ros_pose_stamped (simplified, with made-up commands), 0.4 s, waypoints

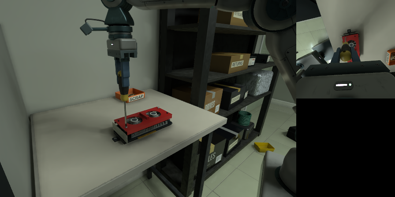R 573 246 216, -1 0 -100, 94 -35 -1, 31. Base. Camera 228 559 332, 58 -74 -35, -78 -62 0
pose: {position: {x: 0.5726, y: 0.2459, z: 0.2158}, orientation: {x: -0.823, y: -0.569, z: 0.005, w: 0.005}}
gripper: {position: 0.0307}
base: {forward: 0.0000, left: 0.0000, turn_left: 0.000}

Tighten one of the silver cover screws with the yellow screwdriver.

pose: {position: {x: 0.5723, y: 0.2453, z: 0.2144}, orientation: {x: -0.960, y: -0.281, z: 0.008, w: 0.001}}
gripper: {position: 0.0001}
base: {forward: 0.0009, left: 0.0000, turn_left: 0.000}
